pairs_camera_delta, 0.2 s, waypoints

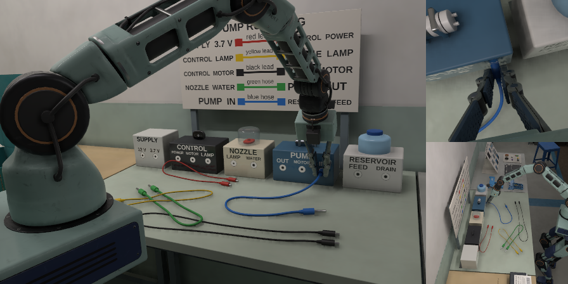R 302 75 1067, 24 78 58, 90 5 -44, 15. Base. Camera 416, -6 -97 -25

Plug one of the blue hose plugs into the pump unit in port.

position x=+0 y=-1 z=-2 rotation rx=+0.1 ry=+0.1 rz=-0.1 grip=+15 | base forward=+0 left=+0 turn_left=+0.0
